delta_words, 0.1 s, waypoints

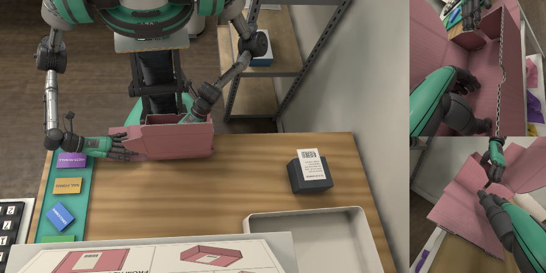R -282 934 375, 36 93 1, 93 -36 4, 29, tips 56 104 74, 27 144 97, 5 153 102, -18 145 98, -39 119 90. L -23 898 419, 8 99 -12, 79 1 61, 59, tips 15 -11 124, 21 -83 125, 4 -86 125, -12 -86 121, -28 -88 110. Base. Camera 1696, 5 90 43, 100 -5 0

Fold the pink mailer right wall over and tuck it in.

R left 27 down 1 away 62 tipaway 4 cw 6 tipleft 2 close 1t499500501i500500500m500500500r499500500l499502497 L right 4 down 12 away 2 tipaway 1 open 7t505507500i500501501m500500500r500500500l500500500 B500500500
